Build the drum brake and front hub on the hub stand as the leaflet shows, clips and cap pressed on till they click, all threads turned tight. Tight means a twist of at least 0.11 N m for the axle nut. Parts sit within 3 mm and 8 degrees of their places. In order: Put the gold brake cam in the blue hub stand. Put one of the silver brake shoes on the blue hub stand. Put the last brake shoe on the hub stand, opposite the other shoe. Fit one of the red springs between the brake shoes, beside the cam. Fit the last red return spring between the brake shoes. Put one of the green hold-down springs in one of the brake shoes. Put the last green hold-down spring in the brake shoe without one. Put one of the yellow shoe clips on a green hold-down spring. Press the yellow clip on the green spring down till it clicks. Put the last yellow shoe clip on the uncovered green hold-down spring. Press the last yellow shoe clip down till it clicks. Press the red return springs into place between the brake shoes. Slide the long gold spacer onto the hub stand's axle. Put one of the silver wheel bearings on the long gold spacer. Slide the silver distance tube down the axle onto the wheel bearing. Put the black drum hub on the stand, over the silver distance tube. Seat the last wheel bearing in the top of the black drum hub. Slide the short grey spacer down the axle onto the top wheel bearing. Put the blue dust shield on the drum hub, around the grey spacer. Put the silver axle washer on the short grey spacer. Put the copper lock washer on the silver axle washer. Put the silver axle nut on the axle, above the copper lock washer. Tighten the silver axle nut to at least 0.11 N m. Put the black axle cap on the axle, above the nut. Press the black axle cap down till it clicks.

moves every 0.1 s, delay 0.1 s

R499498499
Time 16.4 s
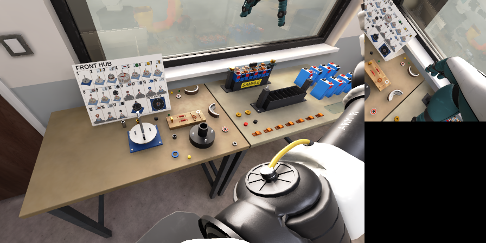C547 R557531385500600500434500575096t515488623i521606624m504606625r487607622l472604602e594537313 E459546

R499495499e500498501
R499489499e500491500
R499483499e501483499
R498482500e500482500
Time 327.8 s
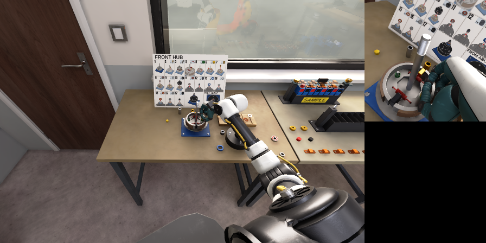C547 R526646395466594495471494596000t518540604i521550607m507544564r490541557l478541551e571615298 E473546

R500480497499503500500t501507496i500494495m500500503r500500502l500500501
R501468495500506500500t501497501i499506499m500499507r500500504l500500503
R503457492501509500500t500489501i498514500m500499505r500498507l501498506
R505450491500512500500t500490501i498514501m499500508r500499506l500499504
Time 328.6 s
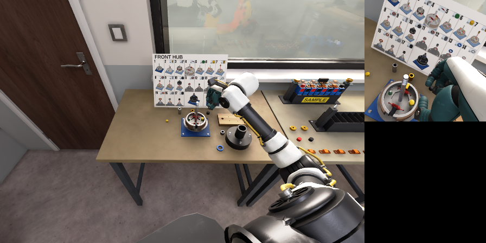C547 R529615390466594505499495600010t518529606i517566608m506543574r490541565l478540558e585604299 E473546

R502486495
R500494498500502500500l501499501
hold
hold
hold
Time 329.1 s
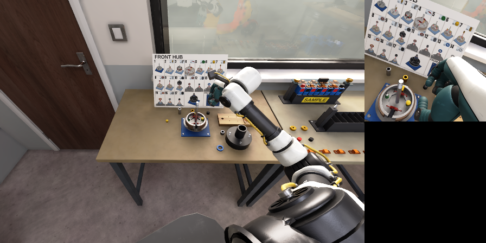C547 R530612388466594507506495600011t518529606i517566608m506543574r490540566l479539560e586603299 E473546

hold
hold
R498499500
hold
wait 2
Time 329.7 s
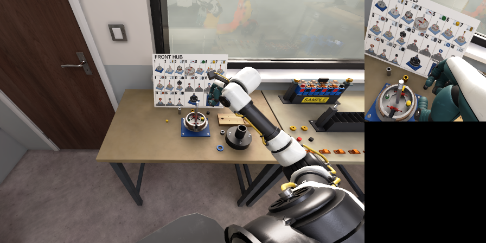C547 R530612389466594507506495600011t518529607i517566608m506543574r490540566l479539560e585603299 E473546

B500498503
B500493514
B500486528
B501479543
B502473555
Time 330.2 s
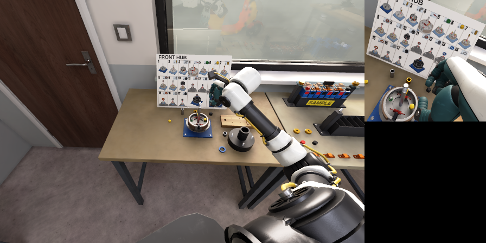C547 R531612389466594507506494600011t518529607i517566608m506543574r490540566l479539560e587603300 E473546

B502468565
B503465571
B503464573
B503464573
